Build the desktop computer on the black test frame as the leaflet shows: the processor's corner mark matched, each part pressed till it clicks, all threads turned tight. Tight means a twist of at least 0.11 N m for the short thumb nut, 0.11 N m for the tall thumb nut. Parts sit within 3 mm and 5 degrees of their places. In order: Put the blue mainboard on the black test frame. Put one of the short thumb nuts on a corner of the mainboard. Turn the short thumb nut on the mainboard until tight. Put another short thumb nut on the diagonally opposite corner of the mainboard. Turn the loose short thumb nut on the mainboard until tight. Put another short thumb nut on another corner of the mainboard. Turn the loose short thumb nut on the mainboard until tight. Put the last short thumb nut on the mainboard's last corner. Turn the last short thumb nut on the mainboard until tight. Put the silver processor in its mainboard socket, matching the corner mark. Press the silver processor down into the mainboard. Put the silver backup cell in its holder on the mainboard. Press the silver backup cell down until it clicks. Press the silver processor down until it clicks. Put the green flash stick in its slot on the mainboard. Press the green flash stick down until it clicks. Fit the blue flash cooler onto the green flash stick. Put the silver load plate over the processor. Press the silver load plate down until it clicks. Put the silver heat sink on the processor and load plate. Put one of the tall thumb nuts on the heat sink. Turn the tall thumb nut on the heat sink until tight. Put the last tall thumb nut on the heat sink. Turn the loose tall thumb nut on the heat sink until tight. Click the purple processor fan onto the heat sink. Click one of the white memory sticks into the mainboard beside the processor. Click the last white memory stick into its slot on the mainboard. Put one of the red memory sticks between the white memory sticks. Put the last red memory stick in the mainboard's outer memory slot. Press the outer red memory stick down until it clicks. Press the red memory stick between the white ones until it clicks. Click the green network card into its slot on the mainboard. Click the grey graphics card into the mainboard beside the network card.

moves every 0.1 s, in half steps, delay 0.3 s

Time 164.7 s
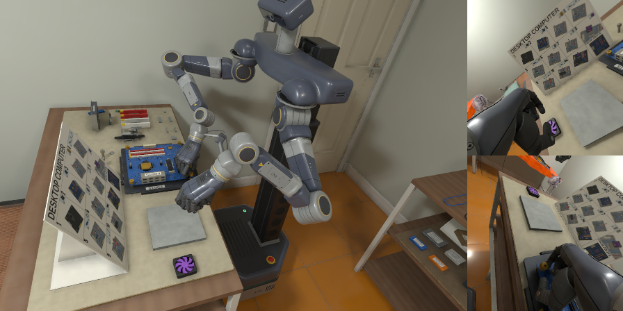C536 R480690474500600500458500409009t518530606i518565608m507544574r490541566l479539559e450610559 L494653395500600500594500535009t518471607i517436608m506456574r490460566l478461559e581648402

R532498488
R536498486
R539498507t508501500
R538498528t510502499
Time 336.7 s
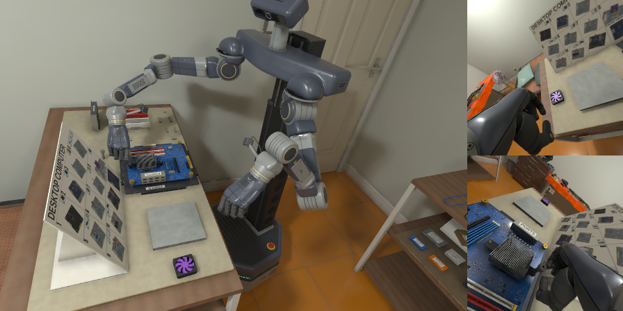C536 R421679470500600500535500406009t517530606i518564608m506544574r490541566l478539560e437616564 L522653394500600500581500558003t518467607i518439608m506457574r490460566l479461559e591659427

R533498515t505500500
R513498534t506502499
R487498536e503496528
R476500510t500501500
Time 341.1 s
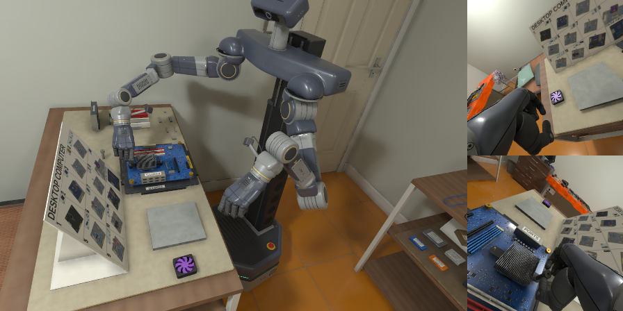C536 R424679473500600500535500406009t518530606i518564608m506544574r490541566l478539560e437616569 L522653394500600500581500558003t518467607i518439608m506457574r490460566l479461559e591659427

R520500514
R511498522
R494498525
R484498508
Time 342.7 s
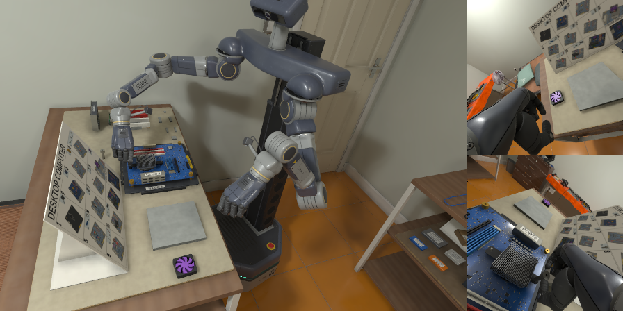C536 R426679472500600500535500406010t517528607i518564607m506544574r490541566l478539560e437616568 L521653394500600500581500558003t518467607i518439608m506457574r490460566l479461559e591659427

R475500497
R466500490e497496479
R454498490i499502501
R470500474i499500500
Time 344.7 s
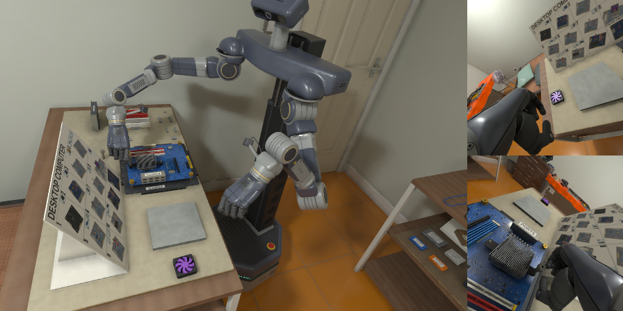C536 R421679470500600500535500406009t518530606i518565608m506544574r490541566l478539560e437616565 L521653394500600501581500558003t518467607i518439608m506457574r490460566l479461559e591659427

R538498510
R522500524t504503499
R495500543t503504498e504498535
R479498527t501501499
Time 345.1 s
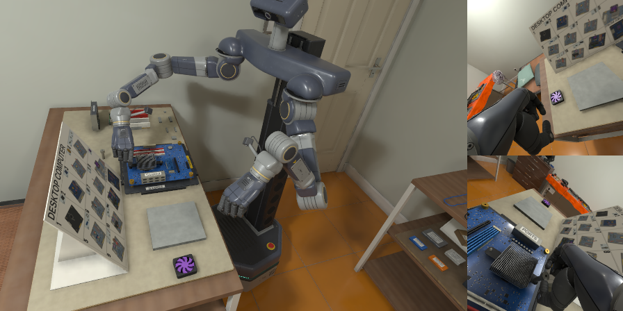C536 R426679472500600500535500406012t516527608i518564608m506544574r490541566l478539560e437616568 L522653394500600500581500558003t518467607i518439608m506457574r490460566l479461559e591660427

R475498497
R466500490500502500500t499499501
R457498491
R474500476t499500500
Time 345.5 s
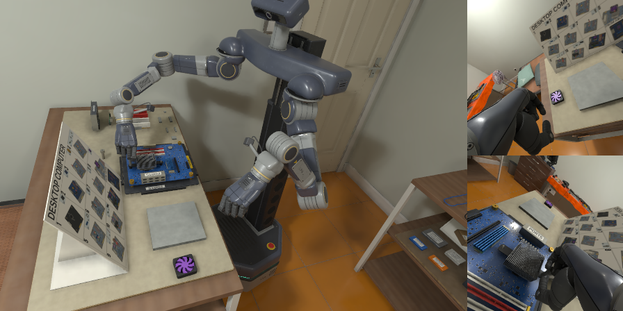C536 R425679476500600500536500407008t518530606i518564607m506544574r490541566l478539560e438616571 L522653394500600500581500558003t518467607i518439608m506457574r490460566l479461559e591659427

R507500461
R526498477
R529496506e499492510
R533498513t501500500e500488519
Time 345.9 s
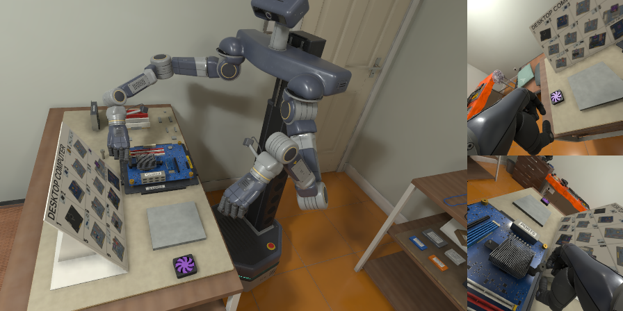C536 R421679470500600500534500406009t517530606i518564608m506544574r490541566l478539560e437617565 L521653394500600500581500558003t518467607i518439608m506457574r490460566l479461559e591659427

R538498510t503501500e500498512
R522498524t505502499e503502524
R499498540e506502536
R479500524t501501500
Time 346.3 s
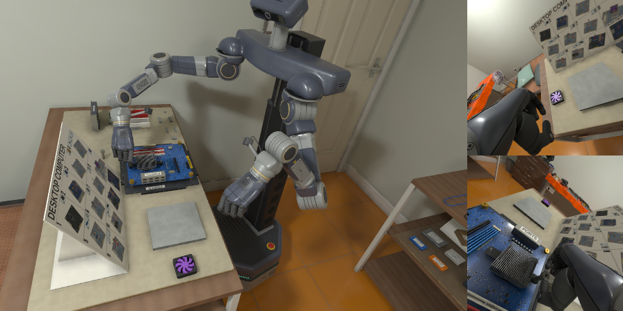C536 R426679472500600500534500406011t515528607i518564608m506544574r490541566l478539560e437615568 L521653394500600500581500558003t518467607i518439608m506457574r490460566l479461559e591660427

R475500497t499500500
R466498490
R454498490i499502501
R463496469
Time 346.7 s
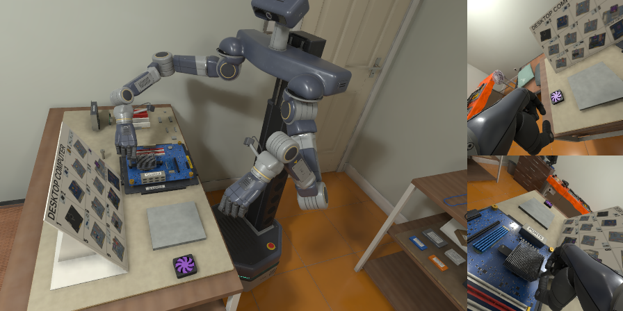C536 R425679476501600500535500407008t518530606i518562607m506544574r490541566l478539560e438616571 L522653394500600500581500558003t518467607i518439608m506457574r490460566l479461559e591659427

R480498451i499501501e496492458
R515502475i500499500
R528496509i500499500
R536494518
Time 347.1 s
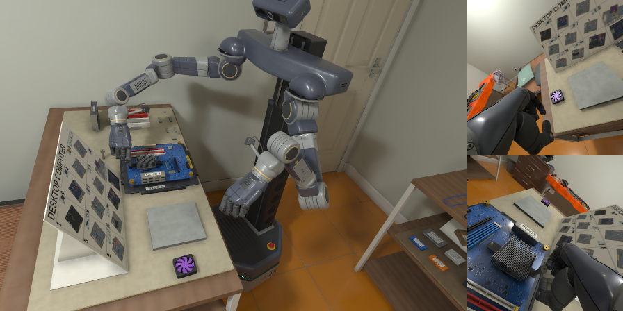C536 R421679470500600500535500406009t518530606i517565608m506544574r490541566l478539560e437616564 L522653394500600501581500558003t518467607i518439608m506457574r490460566l479461559e591659427

R539496511
R524498525t505501499
R498500539t504502499e504498535
R478500525t501501500
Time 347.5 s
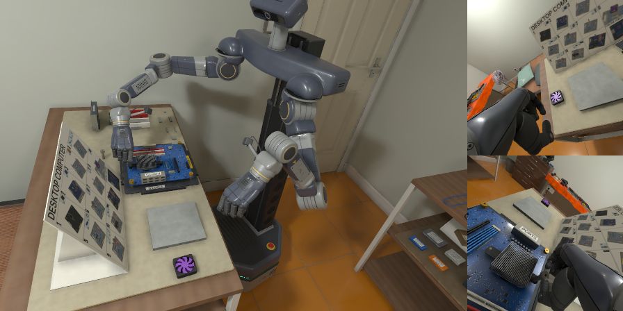C536 R426679472500600500534500406011t515528607i517564608m506544574r490541566l478539560e437616568 L522653394500600500581500558003t518467607i518439608m506457574r490460566l479461559e591660427

R475500497
R468500489t499500500
R461498493i500499499
R478500478
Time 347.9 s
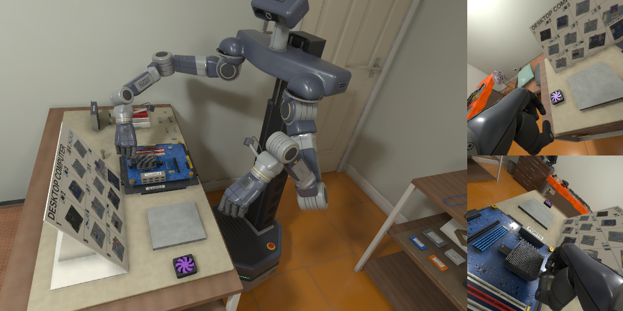C536 R425679476501600500535500406009t518530607i518565608m506544574r490541566l478539560e438616571 L522653394500600500581500558003t518467607i518439608m506457574r490460566l479461559e591660427

R510500459i500496498
R526498477i500499500e498494480
R526498508
R518498522
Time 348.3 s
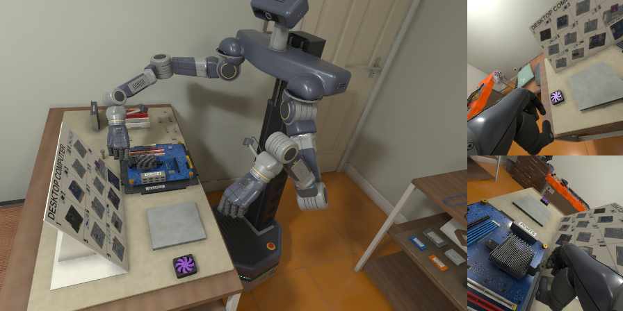C536 R421679470500600500534500406009t518530606i518564607m506544574r490541566l478539560e437617565 L521653394500600500581500558003t518467607i518439608m506457574r490460566l479461559e591660427

R512498523500494500500
R503494512500470500500t503501499
R498490504500446500500t501501500
R501492497500434500500e498502431
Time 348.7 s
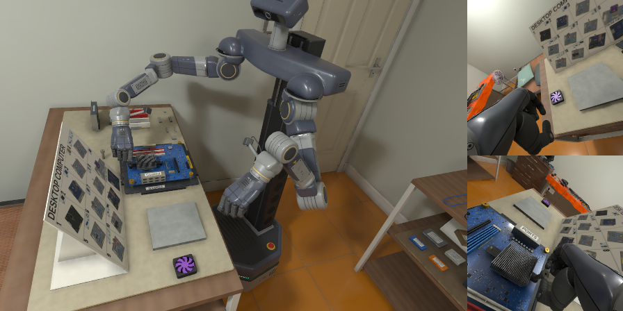C536 R424679473500600500536500407009t517529607i518564608m506544574r490541566l478539560e437616568 L522653394500600500581500558003t518467607i518439608m506457574r490460566l479461559e591660427

R502498499500432500500e500496418
R503498501500432500500t499500500
R503498501500436500500
R503498501500460500500
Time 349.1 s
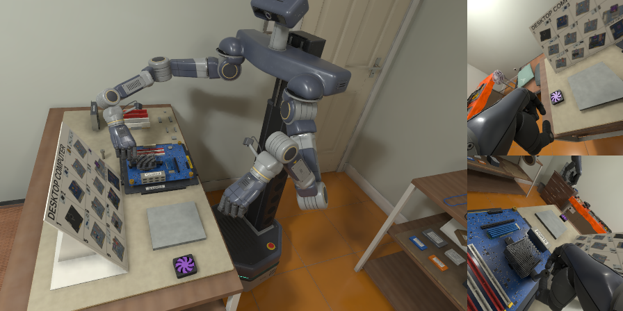C536 R424678473500600500574500432009t518530606i518564608m506544574r490541566l478539560e437617555 L522653394500600500581500558003t518467607i518439608m506457574r490460566l479461559e591659427

hold
R500498504
hold
Rt500504500i500496500
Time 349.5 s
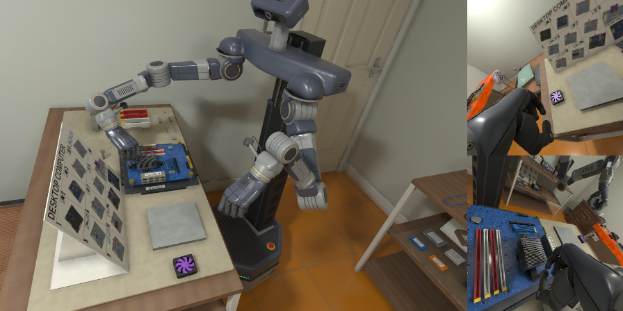C536 R424678473500600500591500458009t517530606i518564608m506544574r490541566l478539560e438617544 L522653394500600500581500558003t518467607i518439608m506457574r490460566l479461559e591659427

Rt500505500i500495500
Ri500495500
Rt500498500i500499500
Rt501509495i502490494m500500499r500500498l501500499
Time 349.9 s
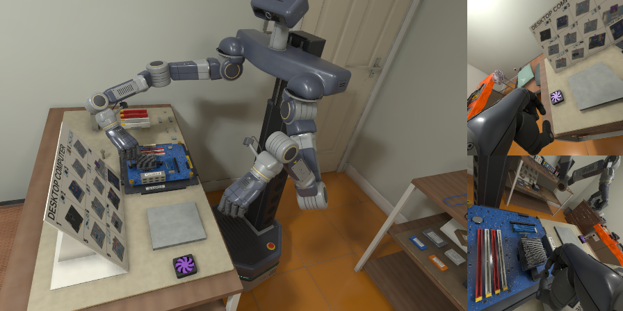C536 R424678473500600500591500458005t517533607i518562608m506544574r490541566l478539560e438616544 L522653394500600500581500558003t518467607i518439608m506457574r490460566l479461559e591659427

Rt503521487i505480486m500500497r500500497l501500497
R501500502500504500500t504527481i506475480
R501500502500522500500m500500497r500500497l501500497
R499500503500544500500t505528480i507473479m500500497r500500497e490500550
R499500503500556500500m500500497l501501498
R499500503500558500500t505527480m500500497r500500497l500500498
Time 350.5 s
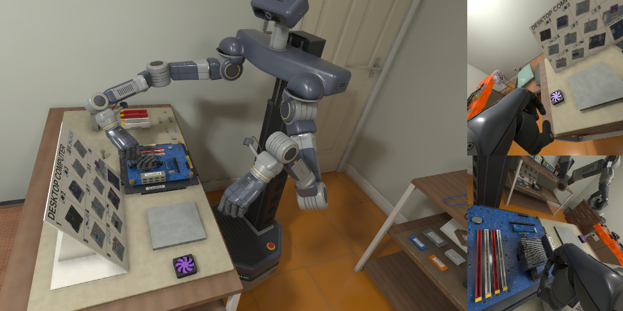C536 R424678473500600500589500455003t517534606i518561608m506544571r490540563l479539557e438617547 L522653394500600500581500558003t518467607i518439608m506457574r490460566l479461559e591659427

R501500502498556501500
R498502501498556501500i507472477m500500497r500501497l500500498e500492558
R498502501500558500500
R498502501500558500500i507472478m500500497r500501498l500501498
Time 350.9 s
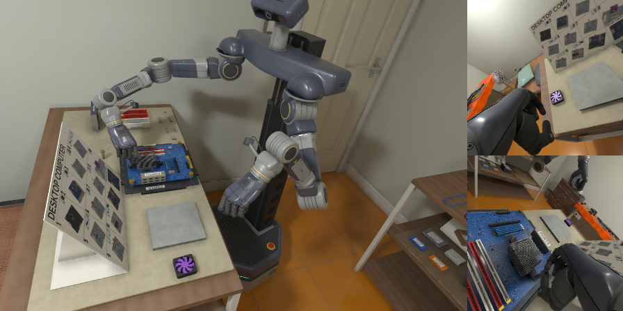C536 R424677473500600500564500423003t516535606i518561608m506544568r490540560l479539554e437617561 L522653394500600500581500558003t518467607i518439608m506457574r490460566l479461559e591659427

R498502501500558500500
R499500503500556500500e499462526
R499500503500556500500m500501499r499501499l500501499
R498500501500558500500
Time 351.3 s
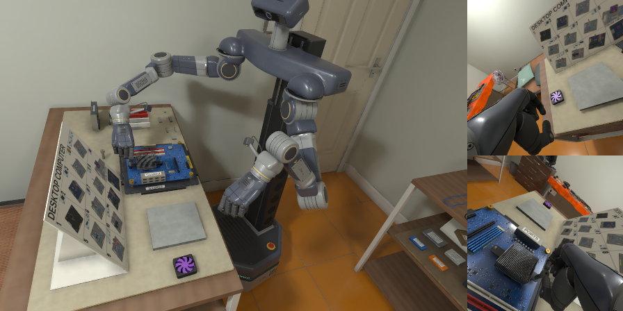C536 R424678473500600500526500404002t513535606i518561608m506544564r490541557l479540552e437613571 L522653394500600500581500558003t518467607i518439608m506457574r490460566l479461559e591659427

R498500504500556500500e498430489
R498502504500556500500t512527479i506473479r500501499l500501500e499440479
R498502504500556500500e500470484
R498502504500558500500
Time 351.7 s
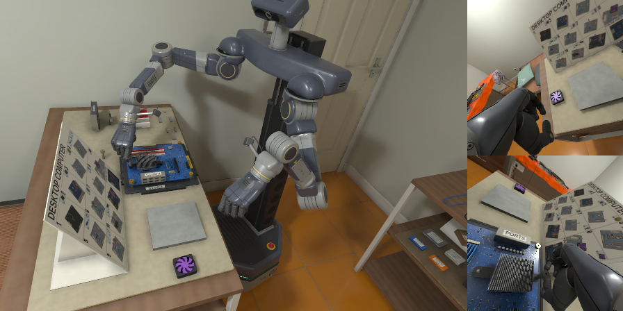C536 R424677473500600500485500401002t510535606i519561608m506545563r490542556l478541551e437600572 L522653394500600500581500558003t518467607i518439608m506457574r490460566l479461559e591659427

R498502504502560499500
R496502505500558500500t514527479
R496500505501538502500
R496500505501516502500
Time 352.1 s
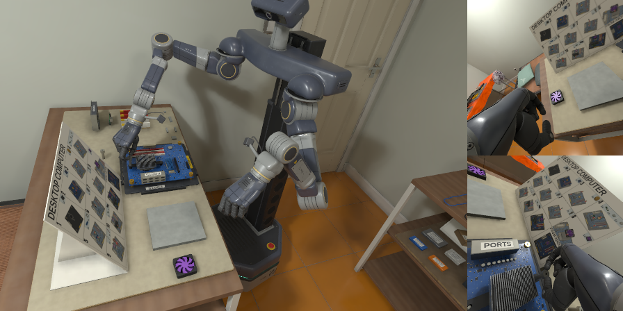C536 R424677473500600500447500415002t509536606i519561608m506545563r490543556l478542551e437596569 L522653394500600500581500558003t518467607i518439608m506457574r490460566l479461559e591659427

Rt516527478
hold
hold
hold
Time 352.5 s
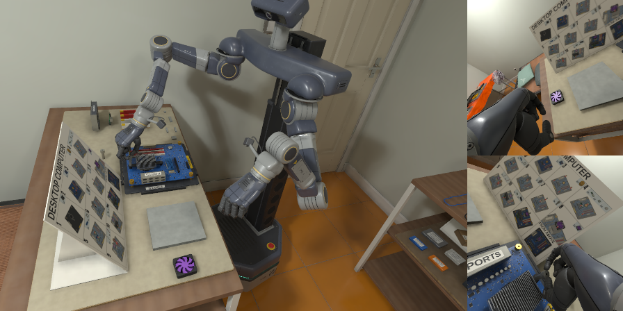C536 R424677473500600499431499428002t508536606i519561608m506545563r490543556l478542551e436598567 L522653394500600500581500558003t518467607i518439608m506457574r490460566l479461559e591659427

Rt517527477i506473479
hold
hold
Rt510517490i503483490
Rt499502499i500498499
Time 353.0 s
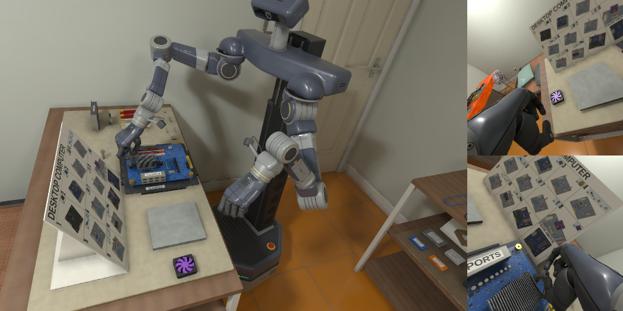C536 R424677473500600500431499428002t509536606i519561608m506545563r490543556l478542551e436598567 L522653394500600500581500558003t518467607i518439608m506457574r490460566l479461559e591659427

Rt499499500i501501500
Rt499498500i501503500
Rt499496500i500505500
R499500503t499496500
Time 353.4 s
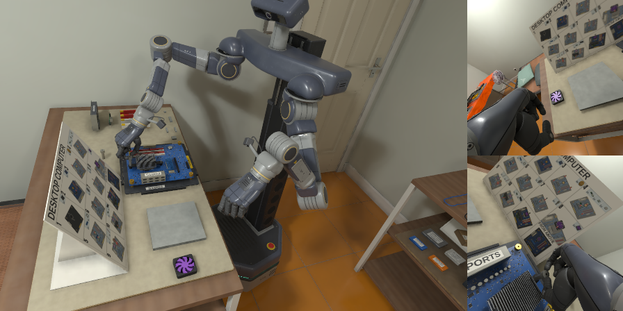C536 R424677473500600499430499428002t509535606i518560608m506545563r490543556l478542551e436598567 L522653394500600501581500558003t518467607i518439608m506457574r490460566l479461559e591659427

Rt503496500i500501500m500499504r500499502l500499501
Rt506498500i499500500m500500506r500498506l501498505
Rt507499500m500500506r500499505l500499503
Rt505500500m500500506r500499503l501499505
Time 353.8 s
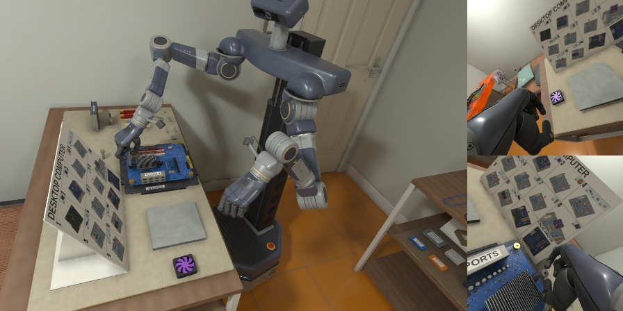C536 R423678474500600500430500429009t508531606i519565608m506545563r490543556l478542551e436598567 L522653394500600500581500558003t518467607i518439608m506457574r490460566l479461559e591659427

Rt503500500m500499505r500500502l501499504
Rr500500502
Rt501500500m500500502r500500502l500499502
R501494502r500500502l500500502
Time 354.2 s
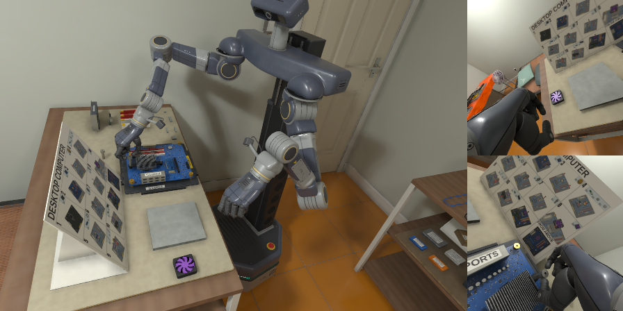C536 R423678474500600500430500429010t516529606i518565608m506544571r490541561l478540556e436598567 L522653394500600500581500558003t518467607i518439608m506457574r490460566l479461559e591659427

R501484502r500500502
R501476502r500500502
R504474502e502478496
R504478502r500499501e502480496
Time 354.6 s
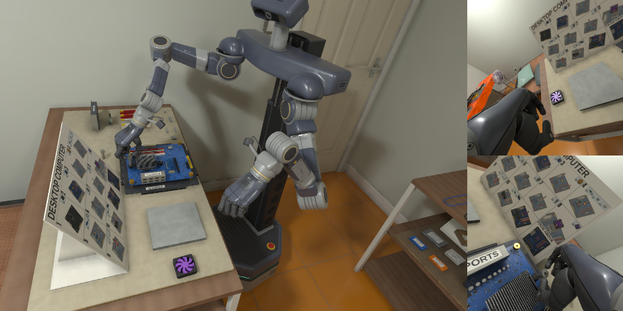C536 R423677474499600500430500429010t517529606i518565608m506543574r490541564l478539559e436597567 L522653394500600500581500558003t518467607i518439608m506457574r490460566l479461559e591659427

Re501496497
hold
hold
R499498503
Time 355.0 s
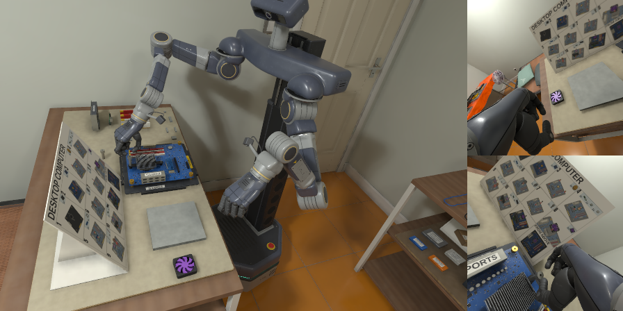C536 R424672474499600500430499429010t517529606i518565608m506544574r490540566l478539560e437594567 L522653394500600500581500558003t518467607i518439608m506457574r490460566l479461559e591659427

hold
hold
hold
R485500509t500497500i499502499
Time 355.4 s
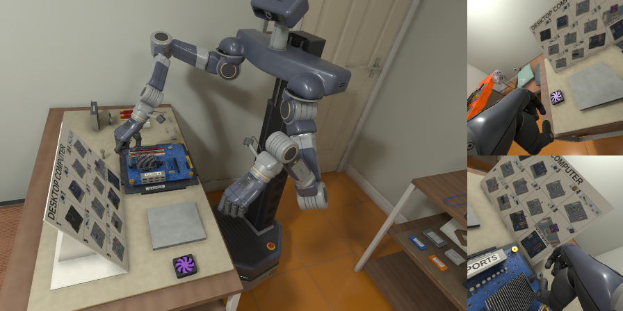C536 R423672474500600500430500429010t517529606i518565608m506544574r490540566l478539560e437594568 L522653394500600500581500558003t518467607i518439608m506457574r490460566l479461559e591659427

R463500520500498500500
R434500537499494498500t500498500i500502500e505498532
R407502551500492500500e507502543
R391502559500492500500e507512543
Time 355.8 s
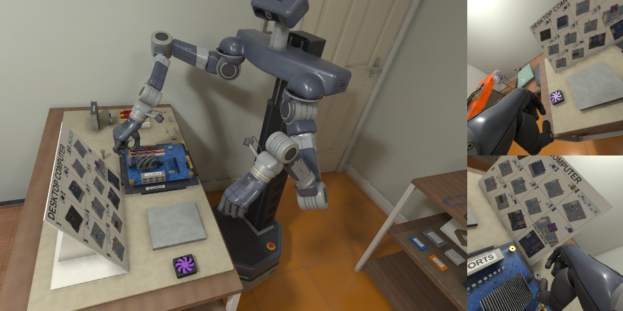C536 R420672476499600500430500429013t517527606i517566607m506544574r490540566l478539560e437594570 L522653394500600500581500558003t518467607i518439608m506457574r490460566l479461559e591659427

R392506558500492500500e504524530
R415528544500494500500
R444548531500496500500
R473544516
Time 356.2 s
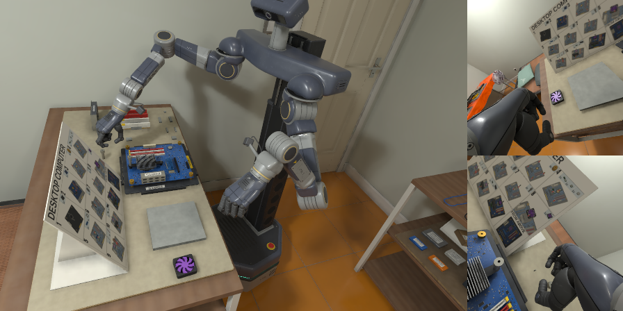C536 R397673488500600500434500425013t517527606i518567608m506544574r490540566l478539560e439597579 L522653394500600500581500558003t518467607i518439608m506457574r490460566l479461559e591660427

R492528507499498503500
R503512501
hold
hold
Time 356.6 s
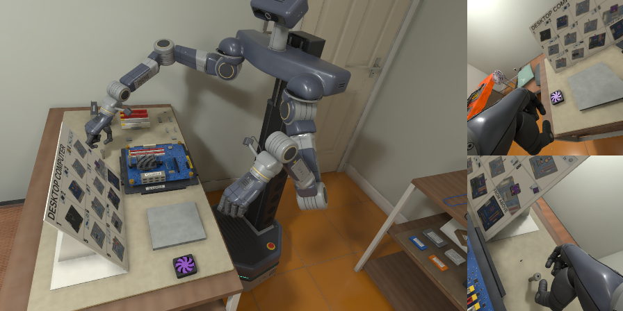C536 R389682492500600500436500423013t517527606i518567608m506544574r490540566l478539560e438605580 L522653394500600500581500558003t518467607i518439608m506457574r490460566l479461559e591660427

hold
hold
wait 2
R503504501
R503510501
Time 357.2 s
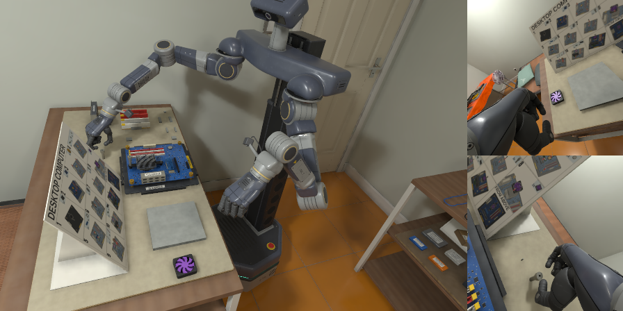C536 R389682492500600500436500423013t517527606i518567608m506544574r490540566l478539560e438606579 L522653394500600500581500558003t518467607i518439608m506457574r490460566l479461559e591660427

R503520501
R503526501e497508488
R503524501e497506488
R503514501e499510494
R503506501
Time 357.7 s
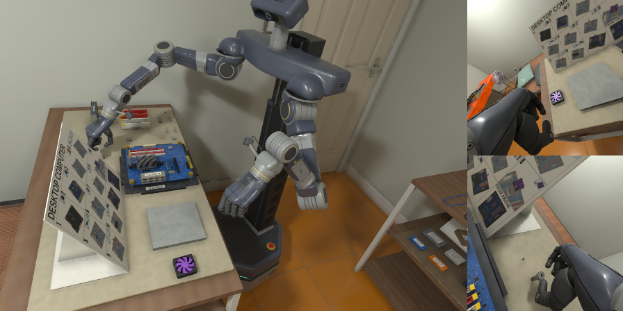C536 R390686492500600500436500423013t517527606i518567608m506544574r490540566l478539560e438607578 L522653394500600500581500558003t518467607i518439608m506457574r490460566l479461559e591659427

R501500502
R501498502
hold
hold
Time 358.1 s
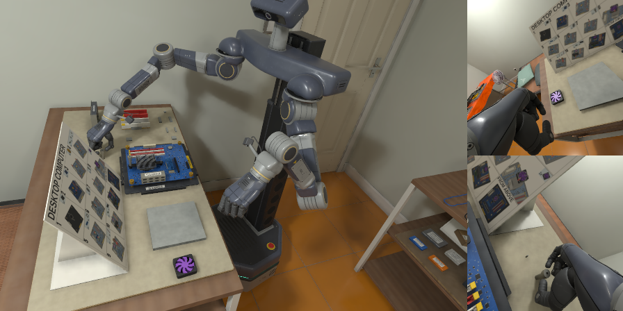C536 R390689492500600500436500423013t517527606i518567608m506544574r490540566l478539560e438608578 L522653394500600500581500558003t518467607i518439608m506457574r490460566l479461559e591660427

Rt500505500i500495500
hold
Ri500495500
Ri501495500
Ri501495500
Ri500497500
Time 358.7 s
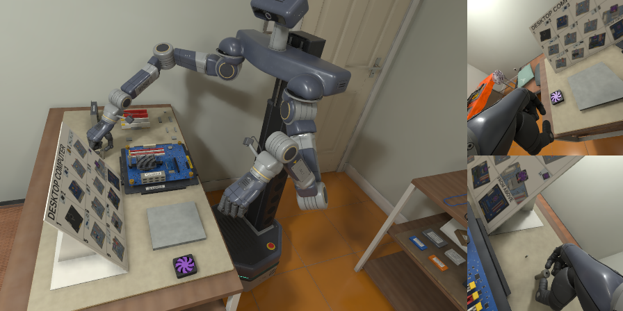C536 R390689492500600500436500423007t517531606i518563608m506544574r490540566l478539560e438608578 L522653394500600500581500558003t518467607i518439608m506457574r490460566l479461559e591660427

Rt501500499i500499498l501500499
Rt501503498i501497497m500500497r500500498l501500497
Rt501505498i501495497r500500497
Rm500500497r500500497l501500497
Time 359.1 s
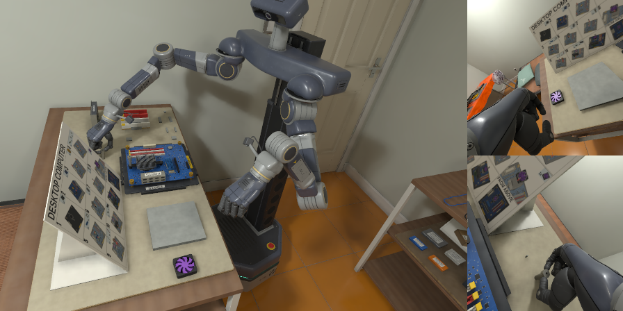C536 R390689492500600500436500423005t517531606i518559609m506544574r490540566l478539560e438608578 L522653394500600500581500558003t518467607i518439608m506457574r490460566l479461559e591660427

R503494501t500505498i501494498m500500497r500500497l501500497
R503484501i501493498m500500497r500500497
R503468501t500505498i501493497m500500497r500500497l500500498
R507452500m500500497r500500497l500500498
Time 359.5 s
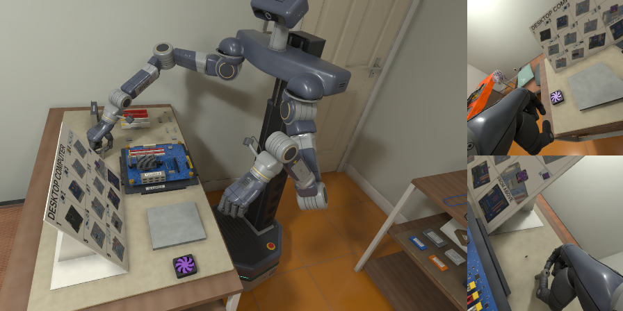C536 R390689492500600500436500423004t518533606i518559608m507544571r490540563l479539556e438608578 L522653394500600500581500558003t518467607i518439608m506457574r490460566l479461559e591660427

R525448499
R549456496m500500497r500501498l500501498e503456510
R554470496e503460505
R542482496
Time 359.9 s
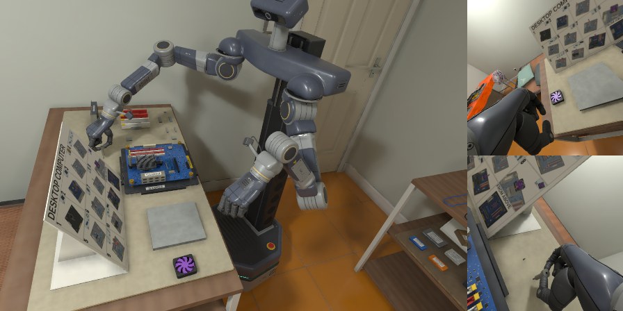C536 R391681492500600500436500423004t518533606i518559608m507544567r490540559l479539554e439603580 L522653394500600500581500558003t518467607i518439608m506457574r490460566l479461559e591660427

R524492497m500501498r500501499l500501499
hold
hold
R501498502r499501499l500501499
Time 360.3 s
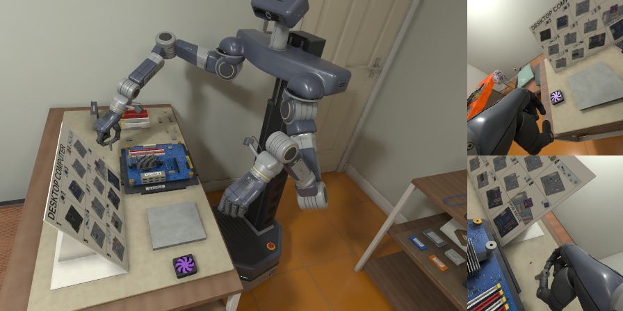C536 R401675490500600500436500423004t518533606i518559608m507544564r490540558l479540552e439597582 L522653394500600500581500558003t518467607i518439608m506457574r490460566l479461559e591659427

hold
hold
Rr500502499
hold
hold
